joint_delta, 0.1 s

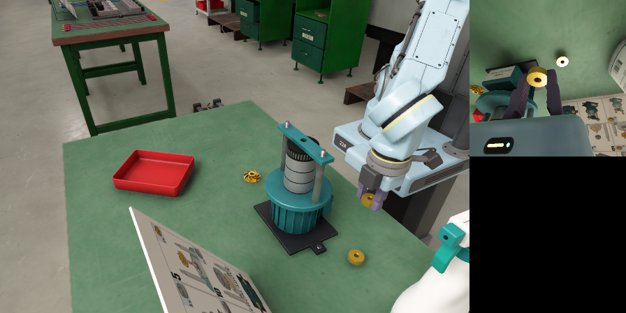R joints -47 34 -12 90 -10 67 14, 484 341 939, -1 0 -100, 0 100 0, 27. Torso joints 452. Camera 901 626 1364, -33 -74 -58, -90 43 -2

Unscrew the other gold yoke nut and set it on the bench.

R464541452519570435697473
